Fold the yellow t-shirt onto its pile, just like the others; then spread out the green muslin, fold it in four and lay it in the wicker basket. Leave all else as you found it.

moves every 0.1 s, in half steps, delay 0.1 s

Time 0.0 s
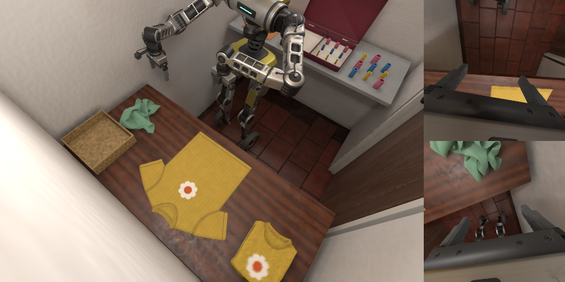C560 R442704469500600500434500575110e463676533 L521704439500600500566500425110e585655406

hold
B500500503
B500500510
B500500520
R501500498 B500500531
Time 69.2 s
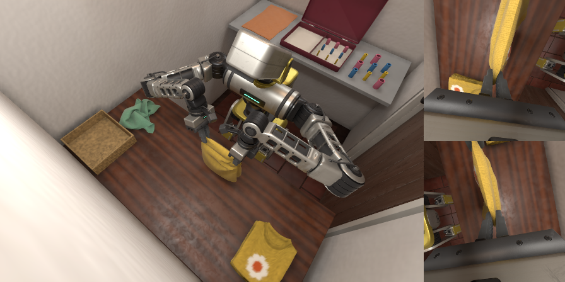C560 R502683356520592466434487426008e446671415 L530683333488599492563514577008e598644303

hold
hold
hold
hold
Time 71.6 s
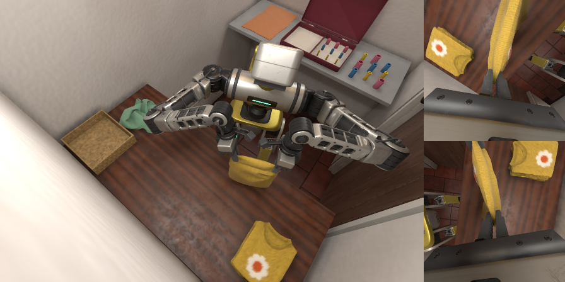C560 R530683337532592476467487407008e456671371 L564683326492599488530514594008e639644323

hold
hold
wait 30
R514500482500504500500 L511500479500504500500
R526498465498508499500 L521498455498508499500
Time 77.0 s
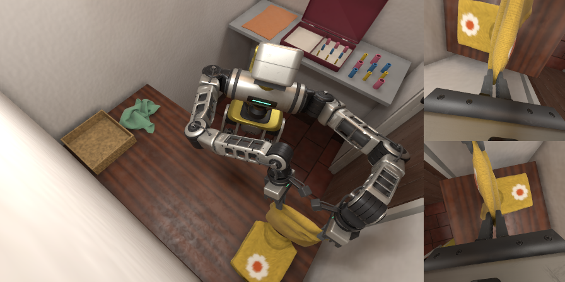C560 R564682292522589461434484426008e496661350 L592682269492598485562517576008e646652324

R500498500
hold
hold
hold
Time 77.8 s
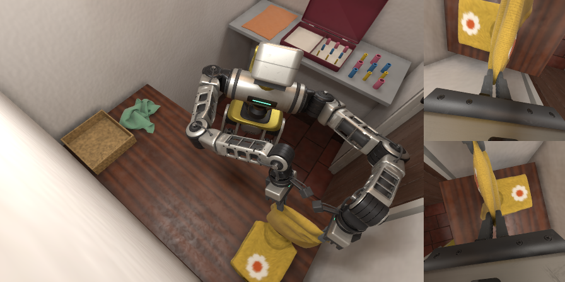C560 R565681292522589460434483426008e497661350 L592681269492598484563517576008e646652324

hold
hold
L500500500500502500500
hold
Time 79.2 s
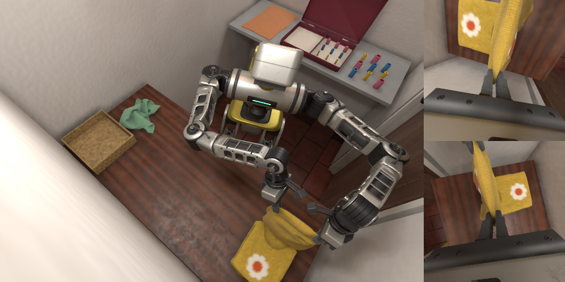C560 R562689291519588457434479428008e494665350 L590689268489598481563522575008e648655324

R476534470495502502500 L476536470491500505500
R476534470494502504500 L476534470491500505500
R476534470494502504500e490508502 L476534470491500505500
R475534472 L476534470493502506500
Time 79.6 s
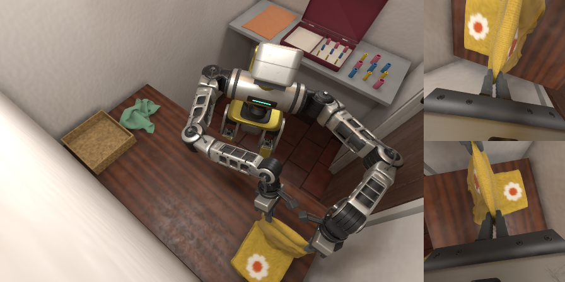C560 R557697285516587454434475429008e492669351 L584697262485596476562528574008e645659322

R475534472497500503500 L478534471493502506500
R475534472494500504500 L477534473491500505500
R477534473494502504500 L475534472491500505500
R475534472495502502500 L476534470491500505500
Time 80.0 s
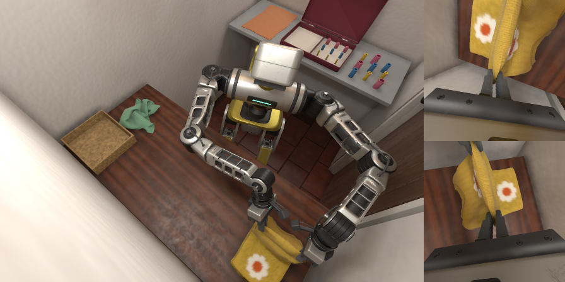C560 R552703279515586452434472430008e490672351 L580703256482594472561533572008e642662320

R476534470495502502500 L476534470491500505500
R476534470495502502500 L478534471492500508500
R477534473496500505500 L475534472492500508500
R477534473496502505500 L478534471491500505500
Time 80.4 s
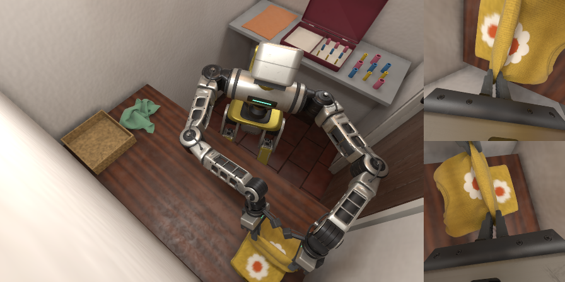C560 R546712272512584448434468432008e490676352 L574712249477591466559540570008e637666319

R477534473495502502500 L476534470491500505500
R475534472495502502500 L478534471491500505500
R474534469494500504500 L475534472491500505500
R478534471495500502500 L477534473493500506500
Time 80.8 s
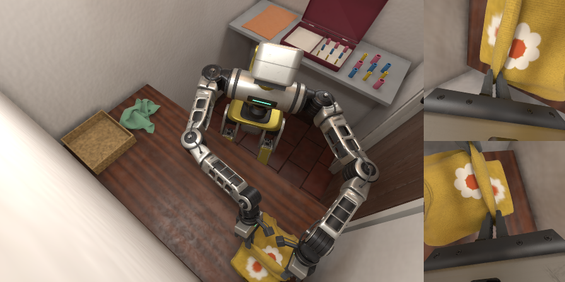C560 R541719266510583445434464434008e491679352 L569719243474588461557546567008e632670317

R479532474497502503500 L477532473493502506500
R483522480497502503500 L483524480494502504500
R490516487 L488514486495500502500
R491512492497500503500 L493510491497498503500
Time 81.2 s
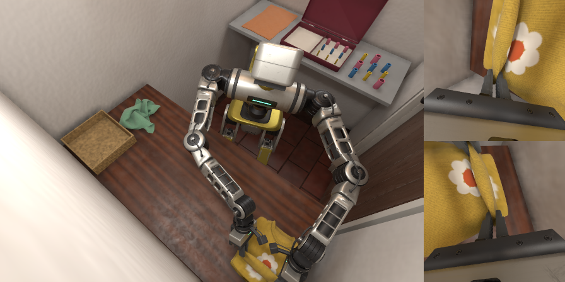C560 R537726260508582443434461436008e493682352 L564726238471586458556551565008e626675317

R492512492 L493512491
R492512494 L494510493497500501500
R493510495500502500500
hold
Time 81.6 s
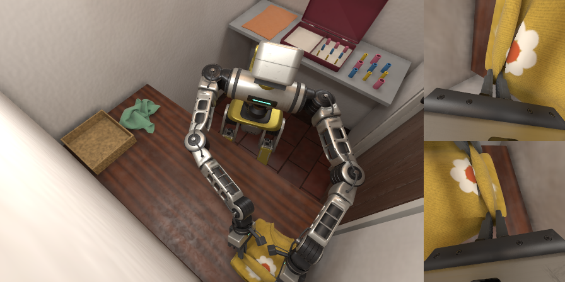C560 R536727259507581441435459436008e493682352 L563727236470585456555553564008e624676316

hold
hold
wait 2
R493504495502500501505 L496502494502500501510
R491500492502500501517 L495498491502500501518
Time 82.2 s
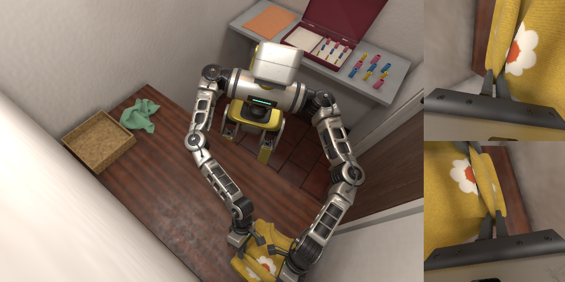C560 R536727259507580441435459436008e493683352 L563727236470584455555553564008e624676316

R491498492 L494496493
R494496493499500502513 L496494494501500498512
R492492492499502502500 L492492492
R494492493502500501503 L493492491500500500504
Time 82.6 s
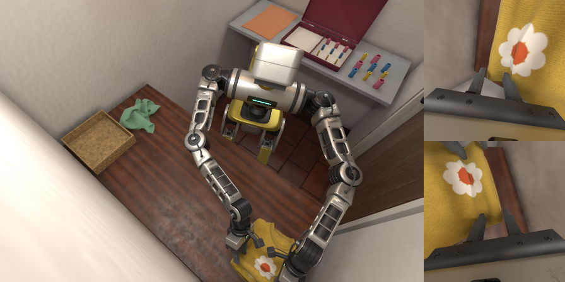C560 R534725257507580441435459436038e494681352 L561725234470585456555553564037e621675316

R488482486 L490482487501500498500
R486474481501500498503 L486476481503500497503
R484470480 L481470479503500497500
R484468482503500499506 L484468482503500497506
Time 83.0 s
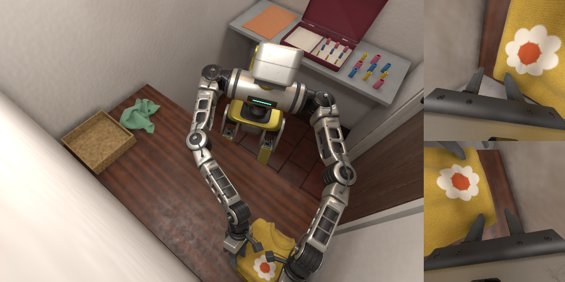C560 R532722255507581442435460436044e495679351 L559722232471586457556552565044e615673316

R489454495506500501500 L492454494504500495500
R494442515511500500500 L501442509507500494500
R495448542513498499500 L509448530509500493500
R495466563514498497505e441484510 L516466548512500492505
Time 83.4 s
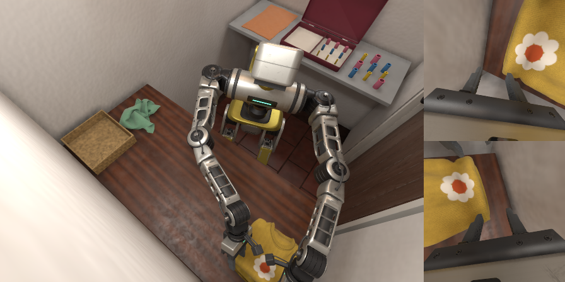C560 R529712254507584446434463434050e497673350 L557712230473588461557547567050e605667316

R495476574516500498500 L520476554513498490500
R496478576517500496503 L520474556513498490500
R496476576517498496500 L519474558515500491500
R493476577517498496500 L519476558515500491505
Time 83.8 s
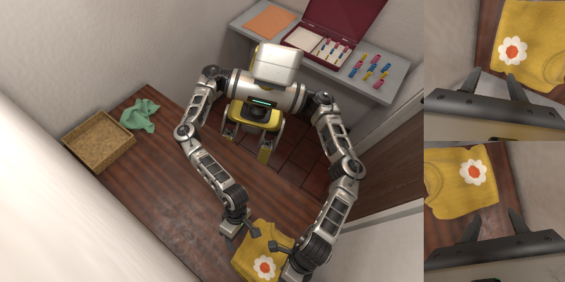C560 R528705269509589455434472430058e485671353 L561705241480593468560537571055e616663315

R496476576517498496500 L520476556515500491500
R496478570514498497500 L517476553513500490500
R496486544510498498500 L510484533509500493500
R497496516505500498503
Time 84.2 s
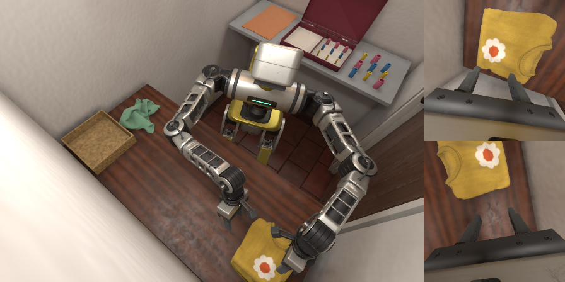C560 R527699286512593466435482426058e476670356 L565699254487597478562525574060e623659316

L500502500
L500502500
hold
hold
hold
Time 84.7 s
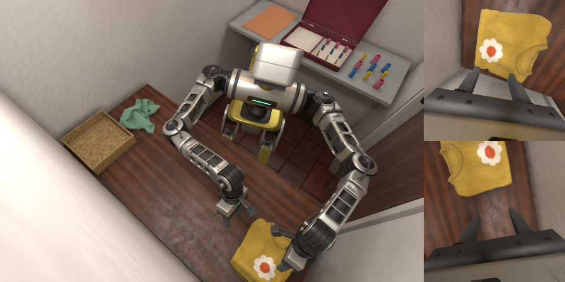C560 R527699287513594467435483426061e475670357 L565699255487597479562524575060e623658316

R470508529504508502497 L470506529503492503500
R438514558508518501500e439504535 L440510555506484507497
R420514570511522500500 L425512568506482507500
R421514568512520498500 L428514567507482509500
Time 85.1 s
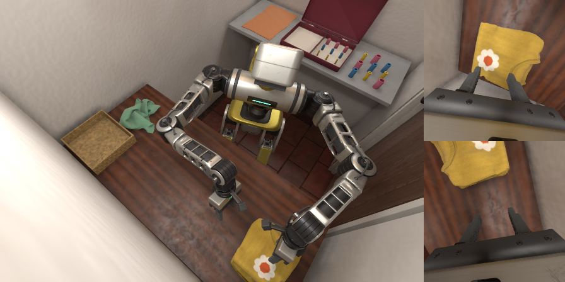C560 R518701294510595470429485431058e469671361 L557701262486597481556524580057e622659316

R425516568512520498500 L431514566509480510500
R424518570513522501500 L429512565508482508500
R424516572513522501497 L426512566508482508500
R424516570513520501500 L429514565507482509497
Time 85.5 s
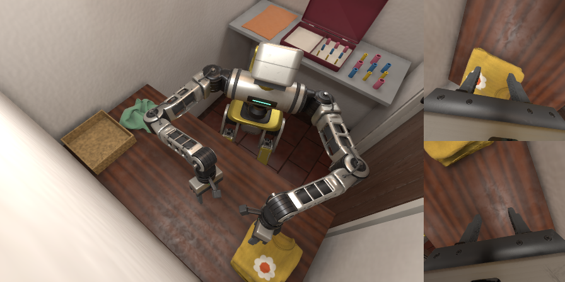C560 R502705309506597476419491442058e455673372 L542704277483597483543523588057e617661316

R424516570513520501500 L429514565507480509500e467502501
R424516570511520500500 L429512565508480508500e462502503
R424516570511520500500 L429512565508482508500e453502504
R424516570513520499497 L429514565508482508500
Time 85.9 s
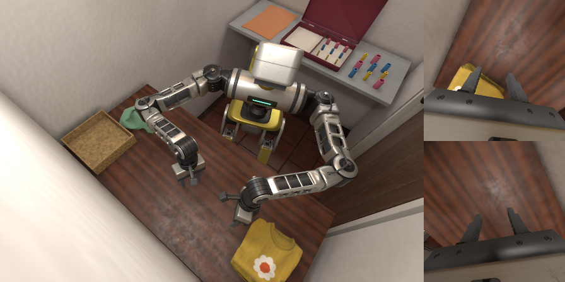C560 R486708325503599483411495454055e444675387 L526706291479597486528520594054e609661316

R425514568513522499500 L429512565507482509500
R425514568511522500500 L429512565507482509497
R425514568511520500500 L429512563507480509500
R426516571513520501500 L429512563507480509497
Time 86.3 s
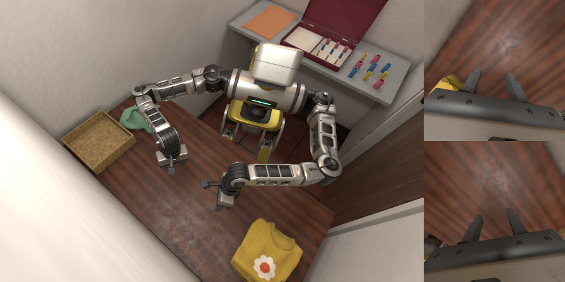C560 R469711339501600491405498469052e437675404 L511709305474596488513516598051e598663317

R427516569513520501500 L429512565507482509500
R431514564511518500497 L433512561508484508500
R457508540506512501497 L458508538505490504500
L486502512501496503500
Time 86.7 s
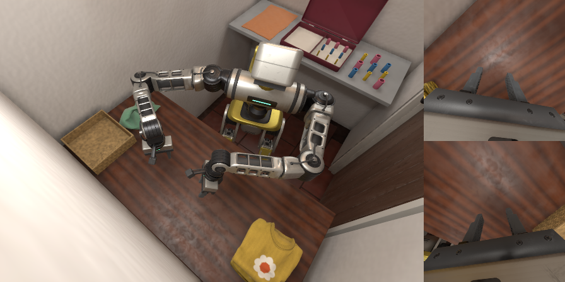C560 R454714354500600499402500482049e435673421 L496712318470595489500511599050e586664321

L501500498
hold
hold
hold
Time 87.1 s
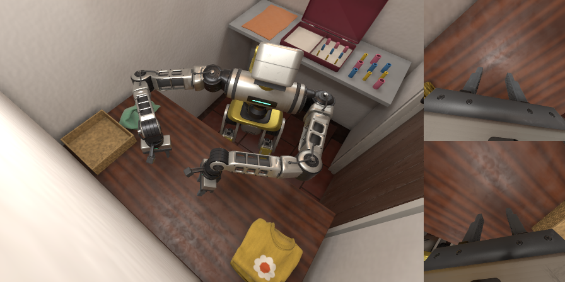C560 R454714354500600500401500483049e434672422 L496712319470595489498511599050e584665322

R500500500
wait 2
B500500497
B500500489
B500500478
R499500502 B500500466
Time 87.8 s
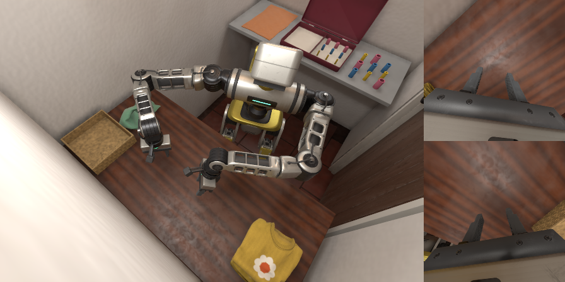C560 R454714355500600500401500484049e435672424 L495712319470595489499511599050e583665322

L499500502 B500500456
R499500502 B500500446
R499500502 L499500502 B500500438
B500500432
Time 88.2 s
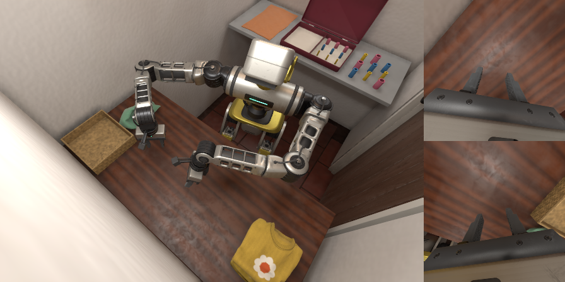C560 R446714370500600500400500497049e436672441 L482712330468595493513511599050e570665320

B500500427
B500500423
R499500502 L499500502 B500500422
B500500423
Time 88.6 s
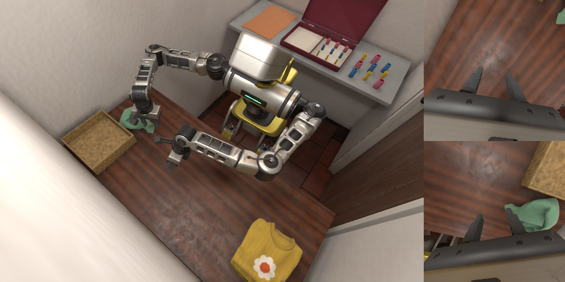C560 R438714398500600500402500519049e444672469 L465712350468595500534511593050e549665322

B500500425
B500500428
B500500434
R501500498 B500500442
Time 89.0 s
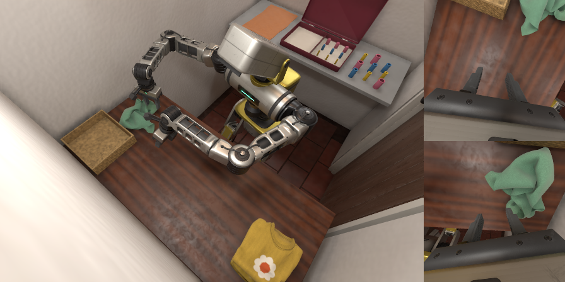C560 R437714427500600500409500540049e459672495 L452712375469595507554511583050e527665328

B500500451
L499500497 B500500461
B500500472
R499500497 L501500498 B500500483
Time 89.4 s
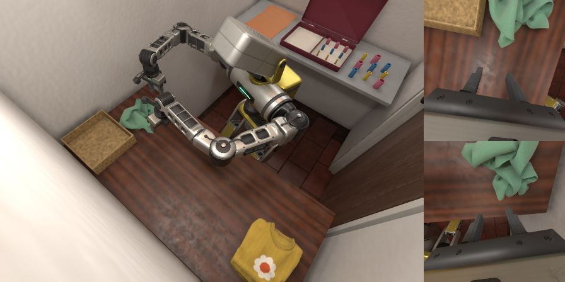C560 R440714447500600500416500554049e472672510 L447712393470595512566511574050e514665335

L502500496
hold
hold
hold
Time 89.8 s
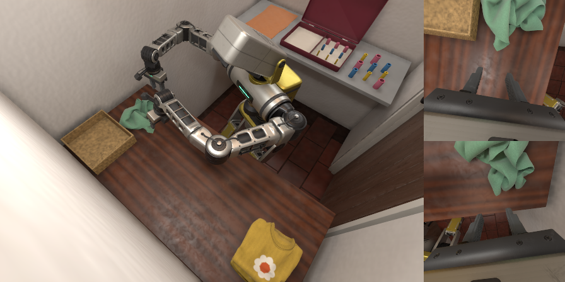C560 R441714450500600500417500556049e474672513 L446712396470595513568511572050e512665336

R498508499500484500500 L493510506502500501500
R496516498500470500500 L486518512504498500497
R494520499500464500500 L483522514504498500500
R494520499500464500497 L485522515504498500500
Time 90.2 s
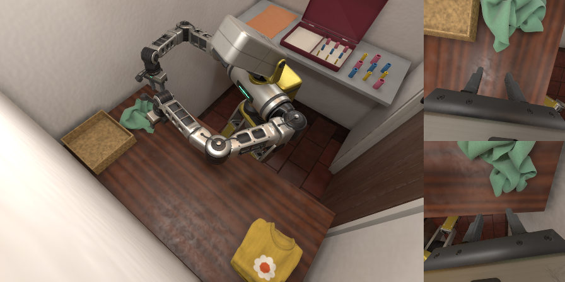C560 R440716450500600500412500547049e474673513 L444714397470594514568510573047e511666337

R496520498500464500500 L484522513504498500500
R496520498500464500500 L484522513504498502500
R494520498500464500500 L484522513504498502500
R494518498500464500500 L485520515506500501497
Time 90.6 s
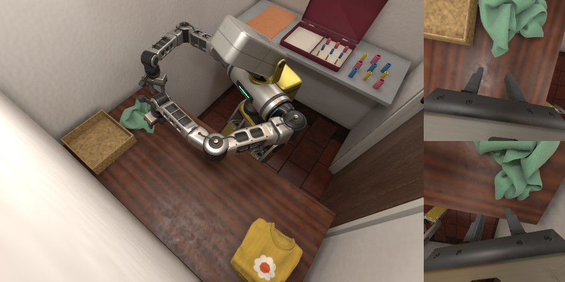C560 R439720450500600500402500521046e474674512 L441719400470594517567508574047e510669341

R496518498500464500500 L483520514506500501500
R496518498500464500497 L484522513504498500500
R494520498500464500500 L485522515504498502500
R494520499500464500500 L486522513504498502497
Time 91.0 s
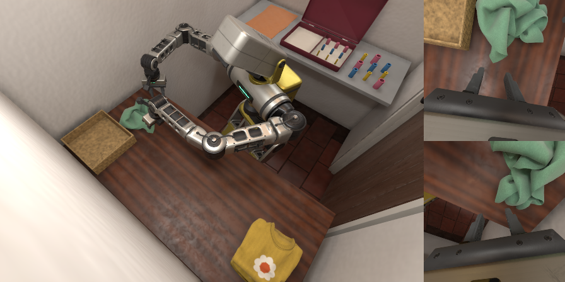C560 R438724449500600500400500497046e474675512 L438723402470593520566505575044e509672345

R496518500500464500500 L484522513504498500500
R496518498500464500500 L484520513504498500500
R496520498500464500500 L483520514506498502500
R494520498500464500497 L484522513506498502497
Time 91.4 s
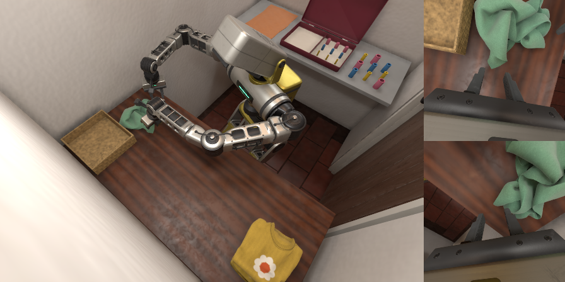C560 R437729449500600500406500467043e473676511 L434728406470593523565503576041e508675350

R494518499500464500500 L484522513504498500500
R496520500500466500500 L486522513504498500500
R496528498500476500500 L488530512504500502500
R497536497499486502500 L490536509
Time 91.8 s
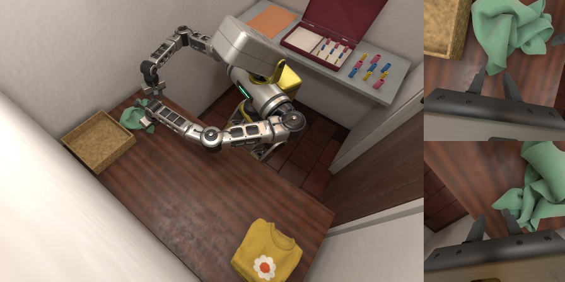C560 R436732449500600500416500446040e473678511 L431732408469592525564500577038e508678355

R498540499500490500500 L491540507501500503500
R497538501500492500500 L491538507
R498528499 L496528505
R500520500 L497516501
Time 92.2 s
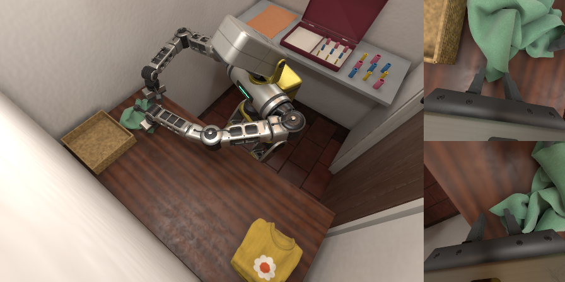C560 R435741449500600500423500436040e473680510 L429741410468591527564500577038e508683360

R500514500 L500512500
R500514500 L500512500
R500516500 L500512500
R500514500 L500512500500500500497
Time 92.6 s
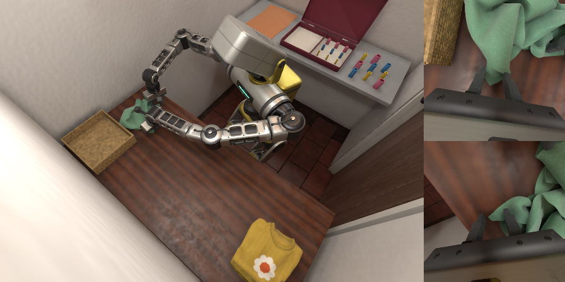C560 R435745449500600500423500436040e473681510 L428744410468591527564500577038e509684361

R500508500 L500508500500500500496
hold
hold
hold
hold
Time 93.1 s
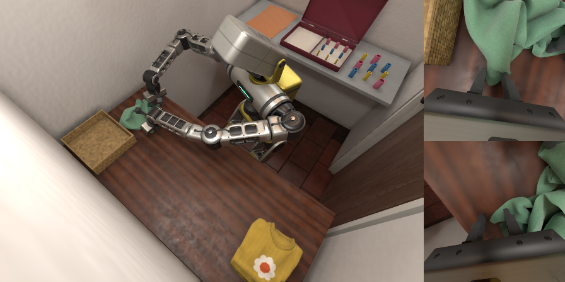C560 R435746449499600500423499436040e473681509 L428746410467591527564500577034e509685361

R500506500501498498495 L500504500500500500497
hold
R500504500501500498500
hold
R500504500501500498495 L500502500500500500495
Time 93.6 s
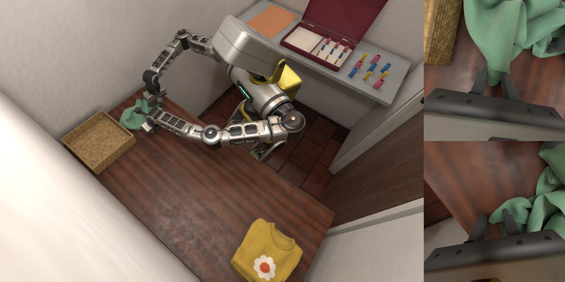C560 R435746448500600500424499435035e473681509 L428746410467591527564500577031e509685361

hold
Re495494496
hold
R500504500500500500494 L498504499501500498496
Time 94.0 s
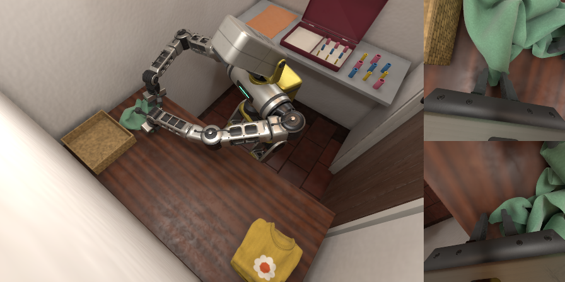C560 R435746448500600500424500435030e473681509 L428746411467590527564500577026e509685361

hold
L500502500
R500504500
R500504500501500498495 L500502500498500499495
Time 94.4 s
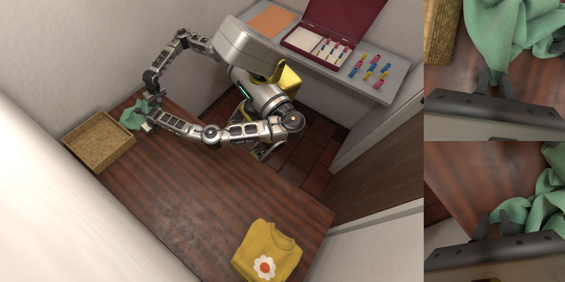C560 R435746448499600499424499435024e473681509 L428746410468591528564499577022e509685361

hold
hold
hold
R500504500503500499495 L500502500500500500496
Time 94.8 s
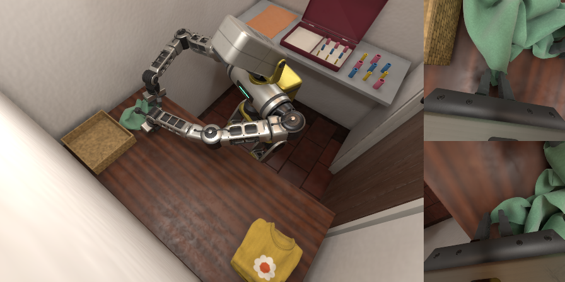C560 R435746448500600499424499435019e472681509 L428746410468591527564500577017e509685362

hold
R500504500500500500500
hold
R500504500500500500496 L498502499500500500496
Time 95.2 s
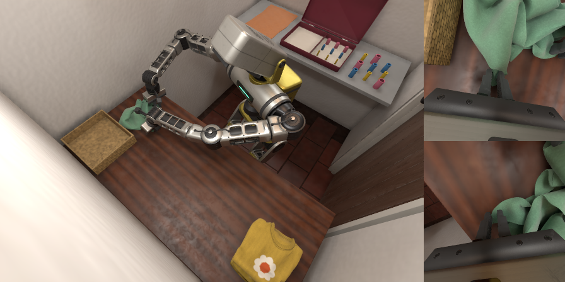C560 R434746448499600500424499435014e472681509 L428746411468591527564500577013e509685361

hold
R501504498501500498497
hold
R500504500501500498506
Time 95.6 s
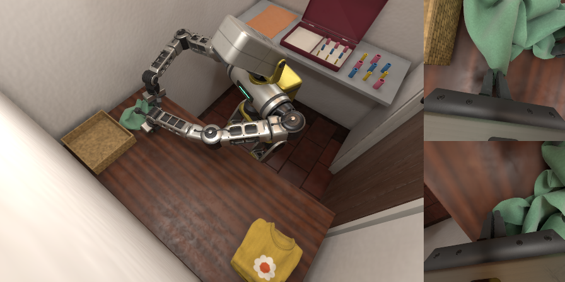C560 R434746448499600500424499435004e472681509 L428746410468591527564500577009e509685361

hold
hold
hold
R500504500500500500497 L500502500500500500497
hold
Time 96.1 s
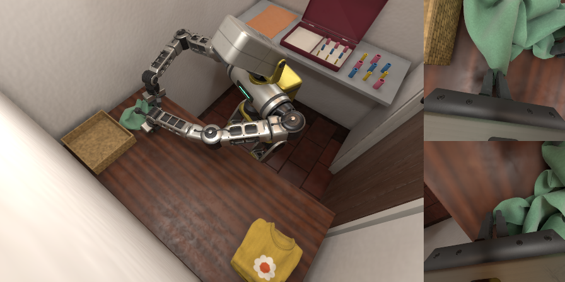C560 R434746448500600500424500435009e472681509 L428746410468591527564500577009e509685361

R500504500500500500505 L500504500
hold
R500504500501500498495
L500506500498500499490
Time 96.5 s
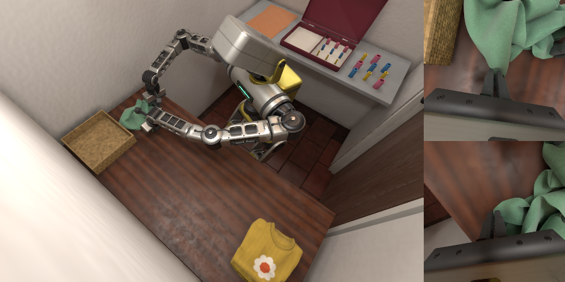C560 R434746448499600500424499435005e472681509 L428745410467590527564500577006e509685361

hold
hold
hold
hold
R502484501 L501488498
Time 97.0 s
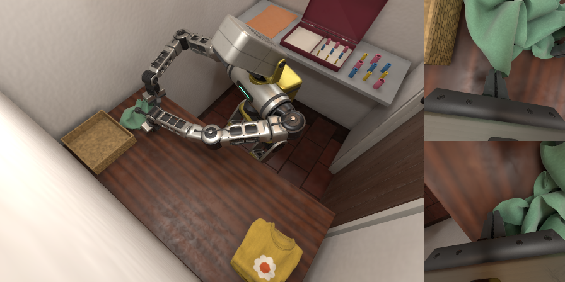C560 R434746448500600500424500435002e472681508 L428745411467591527564500577002e509685361

R503466499 L503470497
R501454498 L503458497
R502454496 L507456494
R505456489 L519456480
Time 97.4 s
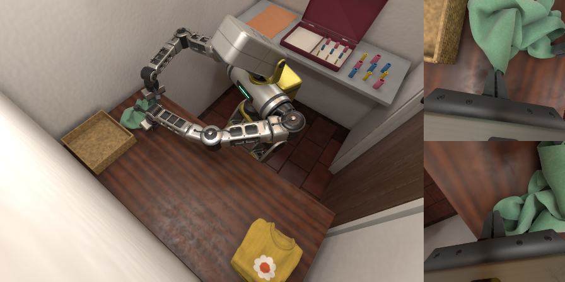C560 R435740447500600500424500435002e472679509 L429740410468591526564501577002e508682358

R506454481499500497500 L536456467499500497500
R508454475497500497500 L541454459498500495500
R508454477497500497500 L542454462498500495500
R508454477497500497500 L542454462498500495500
